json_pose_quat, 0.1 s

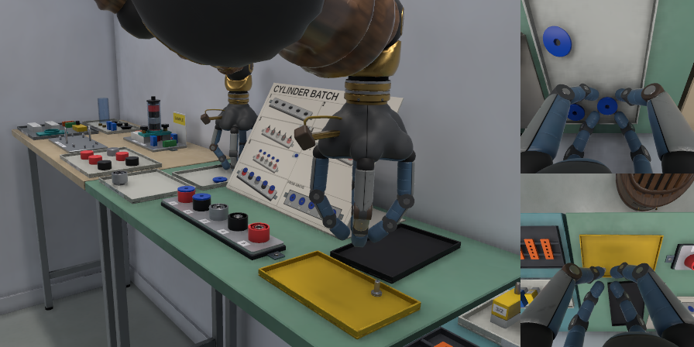R 519 -384 114, 0 0 -100, 71 70 0, 23, tips 0 -21 179, 21 0 178, 0 21 178, -21 0 179. L 797 331 21, 0 0 -100, -70 71 0, 48, tips 0 34 178, 34 0 178, 1 -34 178, -34 0 178. Base. Camera 11 -828 371, 58 77 -26, 80 -60 1
{"right": {"position": [0.519, -0.384, 0.114], "rotation": [0.001, 0.387, 0.922, 0.000], "gripper": 0.023, "thumb": [0.000, -0.021, 0.179], "index": [0.021, 0.000, 0.178], "middle": [0.000, 0.021, 0.178], "ring": [-0.021, 0.000, 0.179]}, "left": {"position": [0.797, 0.331, 0.021], "rotation": [0.001, 0.380, -0.925, -0.001], "gripper": 0.048, "thumb": [0.000, 0.034, 0.178], "index": [0.034, 0.000, 0.178], "middle": [0.001, -0.034, 0.178], "ring": [-0.034, 0.000, 0.178]}, "base": [0.000, 0.000, 0.000]}

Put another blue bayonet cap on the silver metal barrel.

{"left": {"position": [0.799, 0.330, 0.019], "rotation": [0.000, 0.380, -0.925, 0.000], "gripper": 0.051, "thumb": [0.000, 0.035, 0.179], "index": [0.035, 0.000, 0.179], "middle": [0.001, -0.035, 0.179], "ring": [-0.035, -0.001, 0.179]}}
